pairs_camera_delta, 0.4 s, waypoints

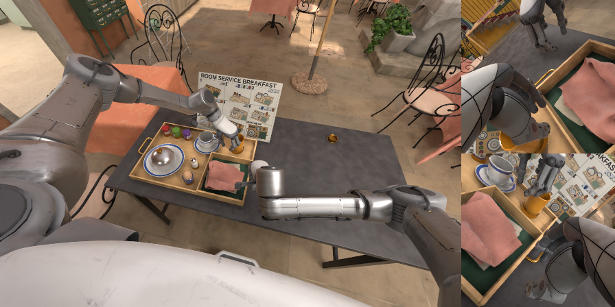R 91 112 708, -1 61 79, 2 -79 61, 39, tips 14 23 134, 26 78 135, 7 79 135, -11 43 72. L -15 -35 801, 0 58 82, -91 -34 24, 24, tips 15 -31 134, 25 -71 135, 7 -71 135, -11 -43 72. Base. Head 14 54. Camera 1573, 0 -58 -82

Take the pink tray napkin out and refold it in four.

R: position x=-70 y=+6 z=+17 rotation rx=-1.6 ry=+7.2 rz=+9.6 grip=+1 thumb thumb_x=+0 thumb_y=+0 thumb_z=+0 index index_x=+0 index_y=+0 index_z=+0 middle middle_x=+0 middle_y=+0 middle_z=+0 ring ring_x=+0 ring_y=+0 ring_z=+0 | L: position x=+0 y=+0 z=+0 grip=-1 thumb thumb_x=+0 thumb_y=+0 thumb_z=+0 index index_x=+0 index_y=+0 index_z=+0 middle middle_x=+0 middle_y=+0 middle_z=+0 ring ring_x=+0 ring_y=+0 ring_z=+0 | base forward=+0 left=+0 turn_left=+0.0
